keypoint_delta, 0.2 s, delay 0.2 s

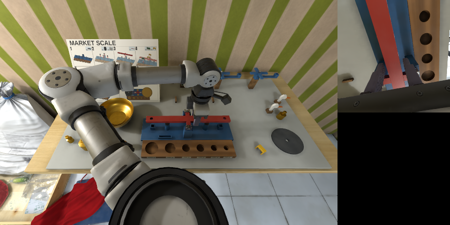R 109 477 341, 0 100 0, 1 0 -100, 40. Base. Head 0 52. Camera 586, 0 79 61, 100 0 0

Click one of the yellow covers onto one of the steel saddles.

R502485499499500496499500505 B500500500 E500500
